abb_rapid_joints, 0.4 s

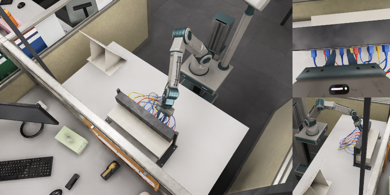R joints 29 33 50 98 -48 41 43, 663 59 202, 45 0 -89, 0 -100 0, 35. Torso joints 498. Base. Camera 1088 347 1431, -35 -33 -88, -63 77 -4
MoveAbsJ [29.4,32.9,50.2,98.2,-48.1,40.6,42.6], vmax, fine, tool0;
g_MoveTo 34.7;
Set_torso [498.3];
Set_base [0.0,0.0,0.0];

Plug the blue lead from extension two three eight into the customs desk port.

MoveAbsJ [31.3,30.2,51.7,100.4,-46.2,40.5,42.1], vmax, fine, tool0;
Set_base [-0.2,0.0,0.0];
